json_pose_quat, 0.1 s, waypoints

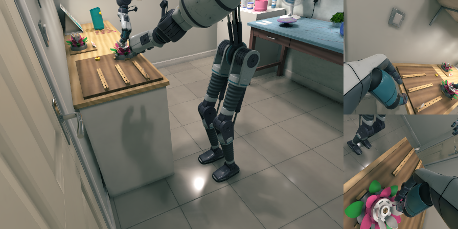R 457 -552 953, 37 -28 -88, 4 96 -29, 0, tips 21 48 153, 34 64 155, 9 67 154. L 513 111 1079, -25 -79 -57, -97 20 14, 16, tips 22 -32 153, 23 -83 155, 9 -55 92. Base. Camera 791 1078 1398, -31 -77 -56, -91 41 -7
{"right": {"position": [0.457, -0.552, 0.953], "rotation": [0.191, -0.010, 0.970, -0.148], "gripper": 0.000, "thumb": [0.021, 0.048, 0.153], "index": [0.034, 0.064, 0.155], "middle": [0.009, 0.067, 0.154]}, "left": {"position": [0.513, 0.111, 1.079], "rotation": [0.398, 0.585, -0.665, 0.242], "gripper": 0.016, "thumb": [0.022, -0.032, 0.153], "index": [0.023, -0.083, 0.155], "middle": [0.009, -0.055, 0.092]}, "base": [0.000, 0.000, 0.000]}

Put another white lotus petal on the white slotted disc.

{"right": {"position": [0.458, -0.552, 0.946], "rotation": [0.192, -0.010, 0.970, -0.149], "thumb": [0.022, 0.054, 0.151], "index": [0.033, 0.061, 0.154], "middle": [0.009, 0.064, 0.153]}, "left": {"position": [0.512, 0.111, 1.080], "rotation": [0.399, 0.583, -0.664, 0.244], "gripper": 0.017, "thumb": [0.022, -0.033, 0.153], "index": [0.023, -0.084, 0.156]}}
